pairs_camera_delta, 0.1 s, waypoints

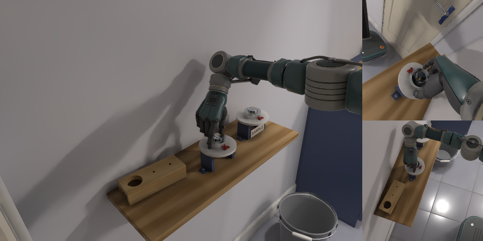R 107 53 861, 7 87 49, -49 46 -74, 48, tips 15 5 124, 15 91 125, 6 44 74, -10 40 66, -21 39 60. Camera 573, -7 -86 -50

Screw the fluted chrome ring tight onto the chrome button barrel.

position x=+2 y=-1 z=+1 rotation rx=+0.3 ry=+0.2 rz=+0.0 grip=-7 thumb thumb_x=+0 thumb_y=+6 thumb_z=+0 index index_x=+0 index_y=-6 index_z=+0 middle middle_x=+0 middle_y=+0 middle_z=+0 little little_x=+0 little_y=+0 little_z=+0
